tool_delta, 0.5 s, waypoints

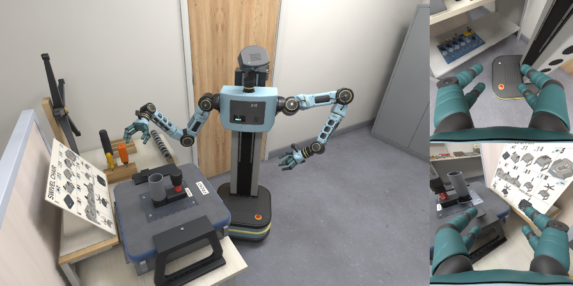R -420 633 1077, -13 32 -94, -99 0 13, 76, tips 18 -46 131, 19 46 131, -19 46 131, -19 -46 131. L 392 887 1194, -78 60 19, 24 0 97, 59, tips 19 38 131, 19 -37 131, -19 -37 131, -19 37 131. Base. Camera 1635, -1 52 85, 100 2 0

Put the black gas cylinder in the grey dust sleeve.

R394645378467499512499t500500500i500501500m500501500r500500500 L500500500500500500501t500500500i500499500m500500500r500500500 B500500500
